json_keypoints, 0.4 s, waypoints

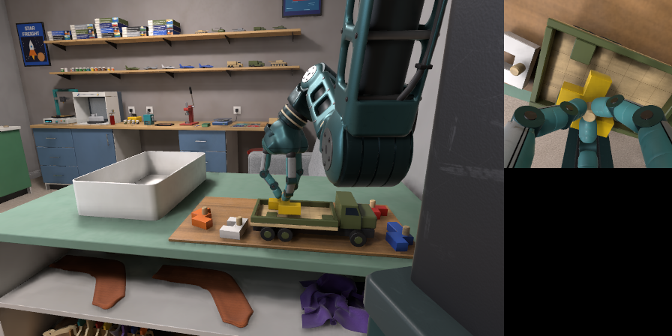R 425 -2 107, -3 2 -100, -49 -87 0, 8, tips 0 -10 152, 11 6 152, -12 7 152. Base. Camera -162 183 329, 95 -18 -26, -19 -98 -1
{"arm": {"points": [429.3, -3.7, 227.1, 432.0, 10.4, 107.1, 418.3, -13.8, 107.2], "thumb": [0.0, -10.3, 152.1], "index": [11.2, 6.5, 151.8], "middle": [-11.5, 6.6, 152.0]}, "base": [0.0, 0.0, 0.000]}

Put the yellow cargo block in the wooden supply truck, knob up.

{"arm": {"points": [428.7, -4.3, 221.3, 431.8, 6.6, 101.4, 421.9, -10.8, 101.2], "thumb": [0.0, 4.5, 144.0], "index": [-7.7, -4.5, 139.8], "middle": [8.3, -5.2, 139.0]}}
